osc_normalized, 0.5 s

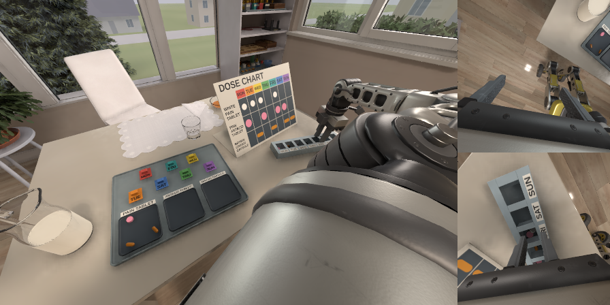R 139 -701 809, 0 0 -100, -77 64 0, 28. L 221 337 1107, 0 0 -100, 0 -100 0, 110. Base. Head -48 46. Camera 94 -60 1233, 47 -52 -72, -74 -67 0

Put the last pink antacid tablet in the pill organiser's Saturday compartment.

[0.259, 0.620, 0.073, 0.000, -0.011, -0.251, 0.49, 0.000, 0.000, 0.000, 0.000, 0.000, 0.000, -1.00, 0.000, 0.000, 0.000, 0.000, 0.000]
